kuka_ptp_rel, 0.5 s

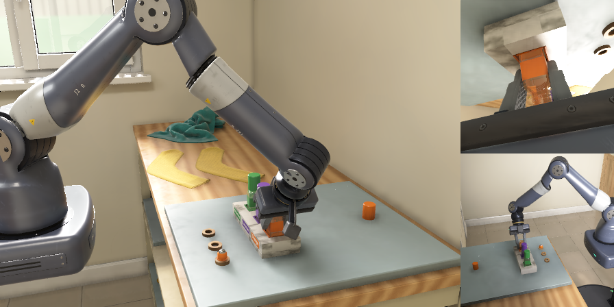R joints 25 59 73 37 71 -135, 540 -84 77, 0 62 -78, -100 0 -1, 30. Torso joints 530. Base. Camera 238 -864 497, 25 92 -31, 96 -27 -2

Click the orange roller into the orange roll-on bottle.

PTP_REL {A1 -0.40, A2 -4.64, A3 0.89, A4 -1.12, A5 2.27, A6 1.81}
GRIP(42.8)
